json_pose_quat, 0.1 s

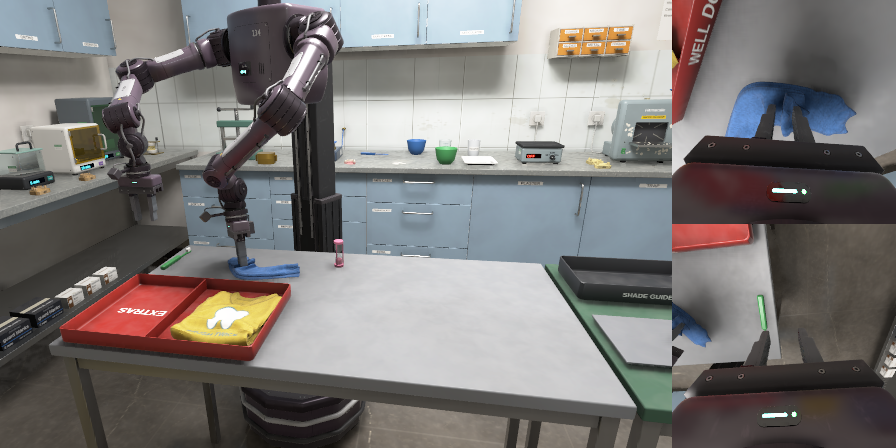R 468 -132 152, 0 0 -100, 51 -86 0, 40. L 318 110 23, 10 21 -97, -40 -89 -23, 24. Base. Camera 975 1063 509, -71 -63 -32, -66 75 -2
{"right": {"position": [0.468, -0.132, 0.152], "rotation": [0.001, -0.964, -0.265, 0.000], "gripper": 0.040}, "left": {"position": [0.318, 0.110, 0.023], "rotation": [0.113, -0.971, 0.210, -0.026], "gripper": 0.024}, "base": [0.000, 0.000, 0.000]}

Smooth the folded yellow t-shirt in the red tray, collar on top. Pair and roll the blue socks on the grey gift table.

{"right": {"position": [0.469, -0.132, 0.152]}, "left": {"position": [0.320, 0.116, 0.022], "rotation": [0.119, -0.970, 0.210, -0.025]}}
